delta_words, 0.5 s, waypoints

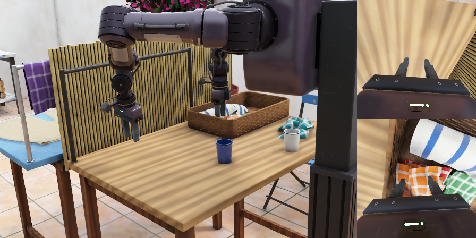R 156 517 1694, 0 100 0, 42 0 91, 60. L -190 471 1354, 4 99 16, -67 -9 73, 42. Camera 583, -2 29 96, 100 5 0

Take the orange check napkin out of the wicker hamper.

R left 1 down 29 near 1 tipaway 0 L right 0 tipaway 0
